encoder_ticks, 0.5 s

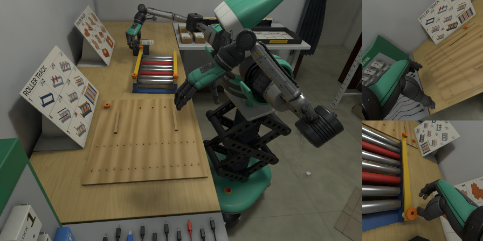R joints 119 83 -98 58 122 -83 -70, 493 -597 112, 1 -1 -100, 73 68 1, 29, tips 14 27 124, 24 71 126, 6 71 126, -10 40 66, -21 39 60. L joints 129 88 -69 118 99 -96 23, 421 344 301, 0 0 -100, -99 17 0, 96, tips 15 12 123, 21 -106 124, 4 -106 125, -13 -107 122, -28 -104 102. Torso joints 150. Base. Camera 654 914 710, -24 -75 -62, -96 28 4
3407,2998,937,2703,3438,1107,1255,29,14,27,124,24,71,126,6,71,126,-10,40,66,-21,39,60,3514,3051,1268,3390,3172,960,2308,96,15,12,123,21,-106,124,4,-106,125,-13,-107,122,-28,-104,102,150,0,0,2048

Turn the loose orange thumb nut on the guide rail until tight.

3435,2986,968,2685,3405,1058,1280,41,16,19,125,24,72,126,6,73,126,-10,40,65,-21,39,60,3514,3050,1268,3390,3172,960,2308,96,15,12,123,21,-106,124,4,-106,125,-13,-107,122,-28,-104,102,150,0,0,2047
